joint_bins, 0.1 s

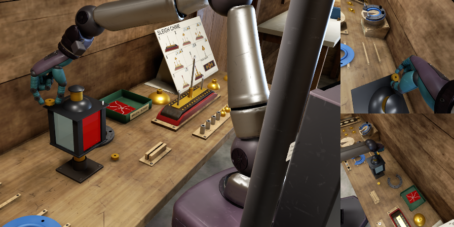R joints 7 28 37 86 9 41 -43, 545 266 235, -1 0 -100, 49 87 0, 16, tips 16 25 125, 16 67 125, 7 45 70, -10 42 61, -21 40 56. Torso joints 646. Camera -295 596 665, 65 -60 -46, -64 -76 8

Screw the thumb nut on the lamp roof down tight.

128 128 128 128 128 128 128 30 124 130 128 132 126 128 128 128 128 128 128 128 128 128 128 128
